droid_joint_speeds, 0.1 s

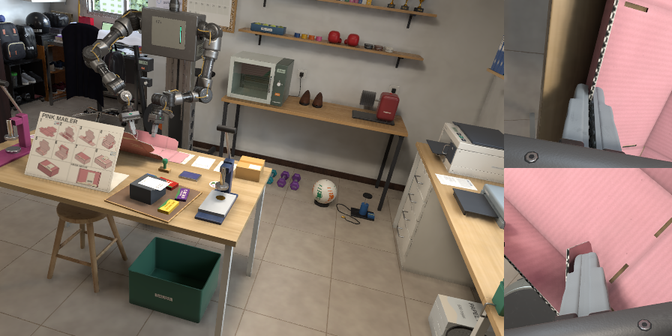R joints 58 20 -106 83 -26 -25 85, 504 -44 66, 28 40 -87, 78 -62 -4, 0. L joints 10 1 -42 88 22 -79 -74, 470 65 61, 31 -2 -95, 95 -7 32, 2. Torso joints 908. Base. Camera 2468 926 914, -90 -12 -42, -19 97 13

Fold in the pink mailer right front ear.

[0.00, 0.00, 0.00, 0.00, 0.00, 0.00, 0.00, 1.00, 0.00, 0.00, 0.00, 0.00, 0.00, 0.00, 0.00, 1.00, 0.000, 0.000, 0.000, 0.00]
